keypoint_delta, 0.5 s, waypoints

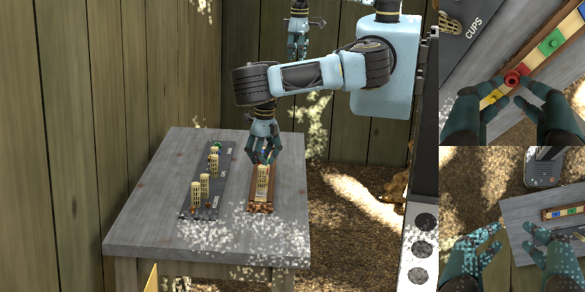R 273 433 2074, 0 100 0, -31 0 -95, 34, tips 19 -25 131, 19 25 131, -19 25 131, -19 -25 131. L 139 664 1679, 2 100 0, 80 -2 61, 22, tips 18 19 131, 19 -19 131, -19 -11 129, -19 11 129. Base. Camera 734, 0 35 94, 100 -1 0

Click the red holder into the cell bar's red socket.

R500500500498500495501500504t500500500i500500500m500500500r500500500 L513513504489499492512499510t500495498i500508498m500498500r500502500 B500500500
